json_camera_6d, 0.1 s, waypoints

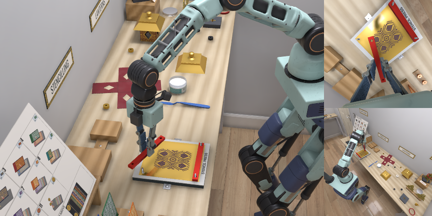R -48 125 1549, 2 78 62, 80 36 -48, 17. Base. Camera 1157, -3 -78 -63
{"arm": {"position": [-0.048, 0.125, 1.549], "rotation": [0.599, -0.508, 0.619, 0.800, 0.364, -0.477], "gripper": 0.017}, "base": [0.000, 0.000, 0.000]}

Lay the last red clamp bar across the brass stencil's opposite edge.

{"arm": {"position": [-0.047, 0.111, 1.581], "rotation": [0.298, -0.607, 0.737, 0.954, 0.167, -0.248], "gripper": 0.010}, "base": [0.000, 0.000, 0.000]}
